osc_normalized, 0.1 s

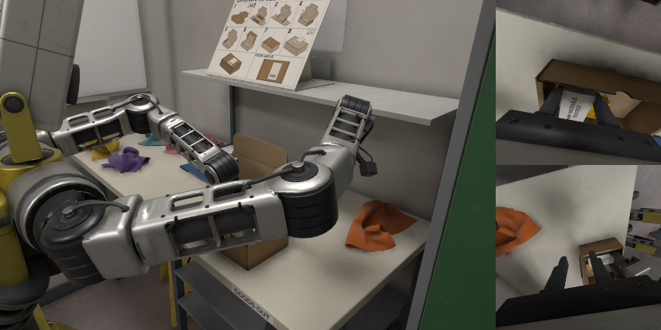R 532 -261 178, -4 24 -97, -100 -2 3, 40. L 423 -116 49, 27 0 -96, 0 100 0, 54. Base. Camera -61 -666 550, 62 68 -39, 74 -68 0

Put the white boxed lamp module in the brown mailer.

[0.000, 0.000, 0.000, 0.000, 0.000, 0.000, 0.27, 0.002, 0.001, -0.043, 0.000, 0.000, 0.000, 0.16, 0.000, 0.000, 0.000]
